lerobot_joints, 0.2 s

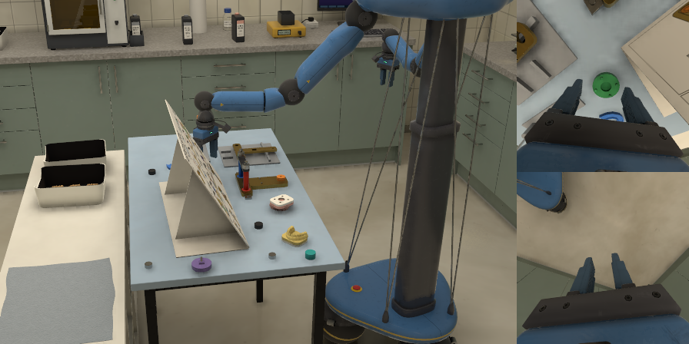R joints 10 30 76 0 -106 60, 600 -307 107, 0 0 -100, 94 34 0, 33. L joints 71 36 57 0 -93 -42, 261 745 53, -1 0 -100, -49 87 0, 72. Torso joints 789. Base. Camera -1888 1560 1065, 82 -39 -42, -43 -90 0
{"right_j1.pos": 10.1, "right_j2.pos": 29.9, "right_j3.pos": 76.3, "right_j4.pos": 0.2, "right_j5.pos": -106.3, "right_j6.pos": 60.0, "right_grip.pos": 35, "left_j1.pos": 71.1, "left_j2.pos": 35.7, "left_j3.pos": 56.8, "left_j4.pos": -0.2, "left_j5.pos": -92.8, "left_j6.pos": -41.7, "left_grip.pos": 76, "t1.pos": 788.8, "forward.pos": 0.0, "left.pos": 0.0, "turn_left.pos": 0.0}

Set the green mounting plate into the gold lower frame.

{"right_j1.pos": 10.1, "right_j2.pos": 29.9, "right_j3.pos": 76.4, "right_j4.pos": 0.2, "right_j5.pos": -106.3, "right_j6.pos": 60.0, "right_grip.pos": 35, "left_j1.pos": 71.3, "left_j2.pos": 37.8, "left_j3.pos": 53.1, "left_j4.pos": -0.1, "left_j5.pos": -90.9, "left_j6.pos": -41.5, "left_grip.pos": 76, "t1.pos": 788.7, "forward.pos": 0.1, "left.pos": -0.1, "turn_left.pos": 0.0}
